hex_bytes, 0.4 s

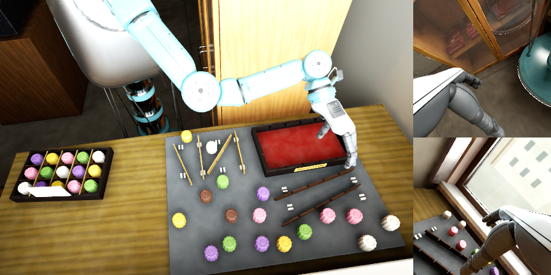R 299 601 384, 9 97 -23, 34 -25 -91, 96, tips 15 -12 123, 21 106 124, 4 106 125. L -452 1048 1198, -31 94 -14, -86 -34 -38, 96, tips 15 12 123, 21 -106 124, 4 -106 125. Base. Camera 1642, -5 81 58, 100 6 0

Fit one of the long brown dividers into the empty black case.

7FD7F183D8008008000008008008008008008008008008007FE7EE83A8008008000008008008008008008008008008008047FF801
